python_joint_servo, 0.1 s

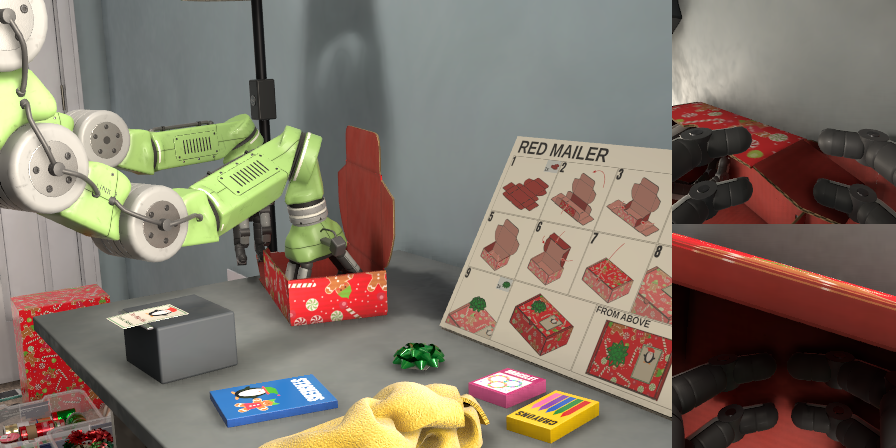R joints -20 15 32 58 37 -116 -121, 590 -16 762, 19 3 -98, -98 0 -19, 6, tips 18 -12 131, 18 10 129, -18 12 130, -18 -12 130. L joints 15 26 43 22 96 -147 -55, 559 181 819, -21 -63 -75, 22 72 -66, 40, tips 19 28 131, 18 -28 131, -18 -28 131, -18 28 131. Torso joints 628. Base. Camera -95 -1250 1169, 49 85 -19, 86 -50 -5
right.servo_j([-0.358, 0.257, 0.560, 1.021, 0.641, -2.025, -2.117])
right.gripper.move(0.006)
right.move_thumb(0.018, -0.012, 0.131)
right.move_index(0.018, 0.010, 0.129)
right.move_middle(-0.018, 0.012, 0.130)
right.move_ring(-0.018, -0.012, 0.130)
left.servo_j([0.259, 0.457, 0.751, 0.381, 1.676, -2.565, -0.964])
left.gripper.move(0.040)
left.move_thumb(0.019, 0.028, 0.131)
left.move_index(0.018, -0.028, 0.131)
left.move_middle(-0.018, -0.028, 0.131)
left.move_ring(-0.018, 0.028, 0.131)
torso.move(0.628)
base.move(0.000, 0.000, 0.000)

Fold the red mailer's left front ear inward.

right.servo_j([-0.359, 0.232, 0.531, 1.030, 0.622, -1.973, -2.140])
right.gripper.move(0.036)
right.move_index(0.018, 0.040, 0.140)
right.move_middle(-0.018, 0.029, 0.138)
right.move_ring(-0.018, -0.011, 0.130)
left.servo_j([0.234, 0.546, 0.645, 0.388, 1.630, -2.504, -0.999])
torso.move(0.627)
